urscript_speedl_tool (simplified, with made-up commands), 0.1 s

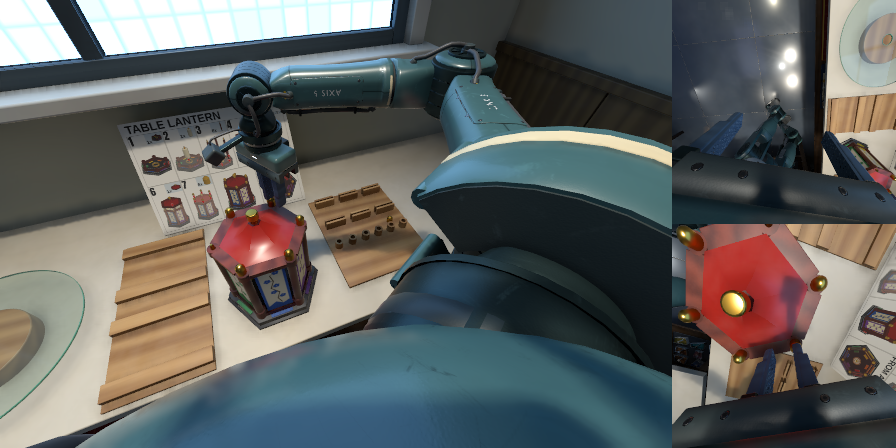R -125 366 409, -1 100 0, -79 -1 61, 25. L -422 172 -153, 1 100 0, -6 0 100, 110. Base. Head -49 48. Camera 1372, 0 74 67, 100 0 0

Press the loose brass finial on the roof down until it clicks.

right: speedl(in_tool([-0.003, -0.002, 0.028, 0.00, 0.00, 0.00]), a=5)
right: rq_move(197)
left: speedl(in_tool([0.000, 0.000, 0.000, 0.00, 0.00, 0.00]), a=5)
left: rq_move(0)
set_base([0.000, 0.000, 0.00])
set_head([0.00, 0.00])
